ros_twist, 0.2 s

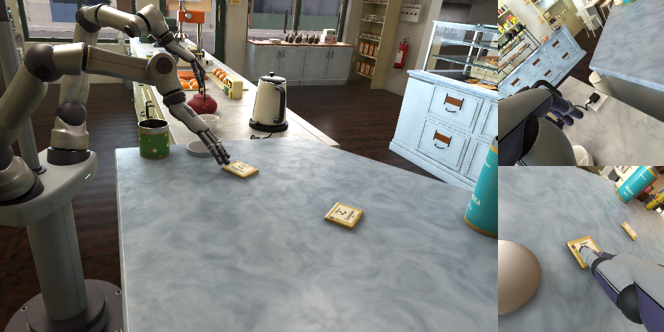R 624 -172 1037, -16 -8 -98, 97 -18 -15, 33, tips 61 114 82, 33 159 105, 6 170 111, -22 160 106. L 491 220 1149, 0 0 -100, -99 -17 0, 106, tips 17 12 136, 28 -115 137, 5 -116 138, -18 -116 134. Camera 903 -1116 1473, -10 90 -43, 99 14 6

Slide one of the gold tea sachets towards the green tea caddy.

right_twist: {linear: {x: -0.077, y: 0.093, z: 0.008}, angular: {x: 0.02, y: 0.07, z: -0.19}}
right_gripper: {position: 0.033}
right_thumb: {thumb_x: 0.000, thumb_y: 0.000, thumb_z: 0.000}
right_index: {index_x: 0.000, index_y: 0.000, index_z: 0.000}
right_middle: {middle_x: 0.000, middle_y: 0.000, middle_z: 0.000}
right_ring: {ring_x: 0.000, ring_y: 0.000, ring_z: 0.000}
left_twist: {linear: {x: 0.000, y: 0.000, z: 0.000}, angular: {x: 0.00, y: 0.00, z: 0.00}}
left_gripper: {position: 0.106}
left_thumb: {thumb_x: 0.000, thumb_y: 0.000, thumb_z: 0.000}
left_index: {index_x: 0.000, index_y: 0.000, index_z: 0.000}
left_middle: {middle_x: 0.000, middle_y: 0.000, middle_z: 0.000}
left_ring: {ring_x: 0.000, ring_y: 0.000, ring_z: 0.000}
